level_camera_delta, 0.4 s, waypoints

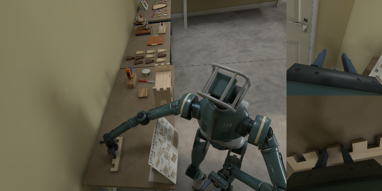R -464 1372 831, 1 100 0, 6 0 100, 40. L 160 1233 439, -76 -6 -65, -65 0 76, 50. Base. Camera 1386, -12 68 72, 99 17 0

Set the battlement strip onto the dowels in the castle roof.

R500494500500500500490 L500500500 B500500500
